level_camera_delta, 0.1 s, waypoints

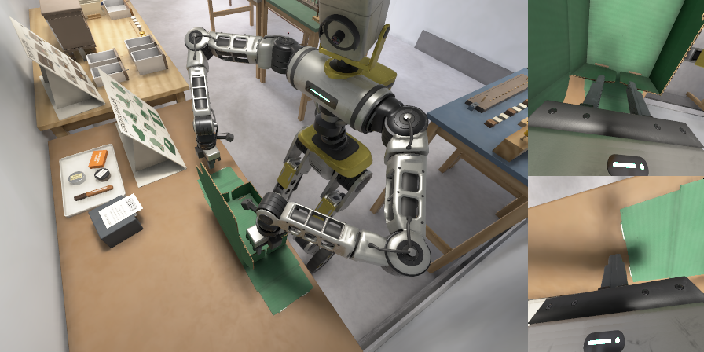R -186 777 662, -2 100 3, 52 3 -86, 0. L 26 724 306, -4 100 -1, 85 4 52, 40. Base. Camera 806, 2 79 62, 100 -3 0

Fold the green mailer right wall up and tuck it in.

R499501498499499500500 L500514498501500497503 B500500500
